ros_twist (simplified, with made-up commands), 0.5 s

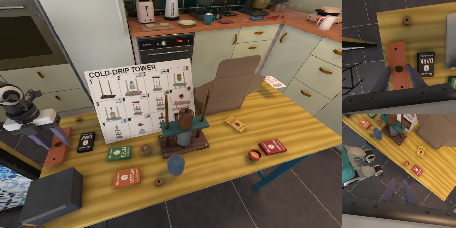R 342 -337 295, 12 17 -98, 81 -59 0, 27. L 388 511 30, 0 0 -100, 43 -90 0, 57. Base. Head 8 46. Camera 150 11 523, 69 10 -72, 14 -99 0

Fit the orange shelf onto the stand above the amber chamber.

right_twist: {linear: {x: 0.000, y: 0.000, z: 0.000}, angular: {x: 0.00, y: 0.00, z: 0.00}}
right_gripper: {position: 0.027}
left_twist: {linear: {x: 0.010, y: -0.112, z: 0.162}, angular: {x: 0.00, y: 0.00, z: -0.39}}
left_gripper: {position: 0.048}
cmd_vel: {linear: {x: 0.000, y: 0.000}, angular: {z: 0.000}}
head: {pan: 0.00, tilt: 0.00}
